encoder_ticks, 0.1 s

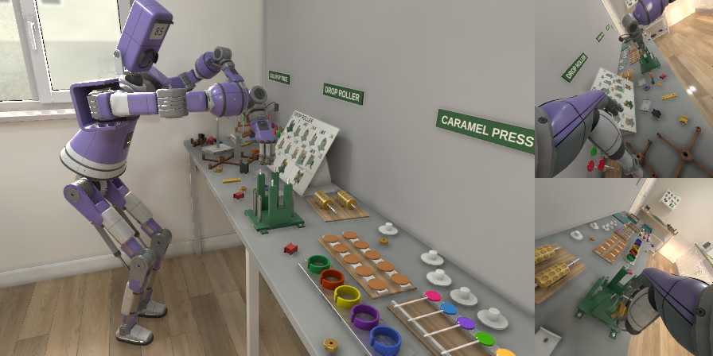R joints 125 23 -97 63 66 -96 101, 661 -196 189, -4 7 -100, 47 -88 -8, 20, tips 16 28 124, 21 63 125, 4 63 125, -13 59 122. L joints 81 85 -20 110 108 -85 -13, 420 346 320, 0 0 -100, -76 64 0, 96, tips 15 12 123, 21 -106 124, 4 -106 125, -13 -107 122. Torso joints 401. Base. Camera 847 -1450 592, -14 93 -35, 99 15 1
3472,2307,946,2768,2794,957,3194,20,16,28,124,21,63,125,4,63,125,-13,59,122,2965,3020,1819,3300,3274,1082,1903,96,15,12,123,21,-106,124,4,-106,125,-13,-107,122,401,0,0,2048

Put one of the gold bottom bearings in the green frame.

3464,2313,946,2716,2778,991,3139,6,16,44,119,20,53,122,4,58,123,-13,57,121,2967,3019,1820,3299,3274,1080,1903,96,15,12,123,21,-106,124,4,-106,125,-13,-107,122,401,0,0,2048
